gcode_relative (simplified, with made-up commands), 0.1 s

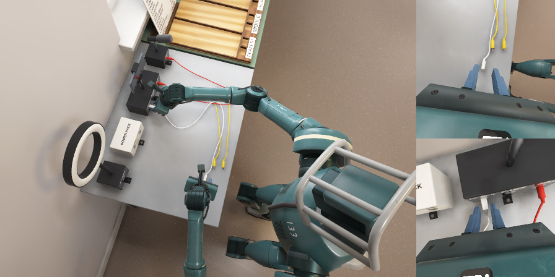R 676 -336 851, 51 -2 -86, -1 -100 2, 23. L 391 -68 889, -4 -50 -86, -100 8 0, 30. Base. Camera 381 148 1985, 3 -33 -94, -97 -24 5

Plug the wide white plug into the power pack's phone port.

T1 G91 G1 X-11.6 Y0.2 Z9.1 A0.1 B0.2 C0.0 S22.7
T2 G91 G1 X0.0 Y0.0 Z-6.9
